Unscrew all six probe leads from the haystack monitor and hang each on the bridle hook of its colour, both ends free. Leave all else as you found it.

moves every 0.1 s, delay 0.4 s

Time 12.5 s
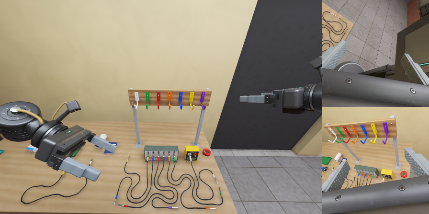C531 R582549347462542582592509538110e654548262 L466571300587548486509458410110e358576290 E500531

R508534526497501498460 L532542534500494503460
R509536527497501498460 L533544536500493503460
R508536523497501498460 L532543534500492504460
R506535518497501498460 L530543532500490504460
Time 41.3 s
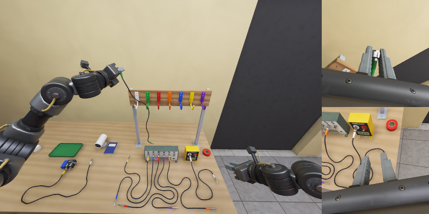C531 R586643342477571567595500532022e654575261 L452539403527501596575438479014e384577314 E500531

L500547464494501489500
L501551469494501489500
L500553474494500489500
L500556478494500489500
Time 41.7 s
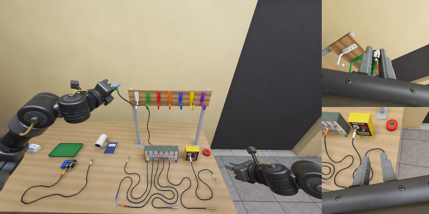C531 R586643342477571567595500532022e654575261 L451552381530503595565427482014e375584306 E500531

L500557482494499489500
L500558487494499489500
L500558492493498489500
L502559500493498489500
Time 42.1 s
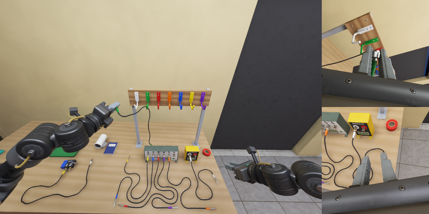C531 R586643342477571567595500532022e654575261 L451573369531507595554416488014e371600294 E500531

L504559508492498489500
L507558516492499488500
L509556521492500488500
L511554524492500489500
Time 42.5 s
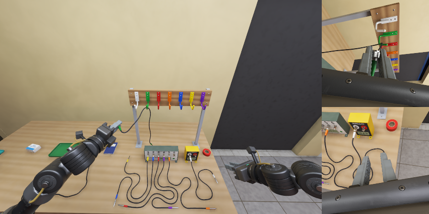C531 R586643342477571567595500532022e654575261 L451595365531511594541409497014e381628274 E500531

L512551526492499489500
L513548527491499489500
L514545527491499490500
L514541528492500491500
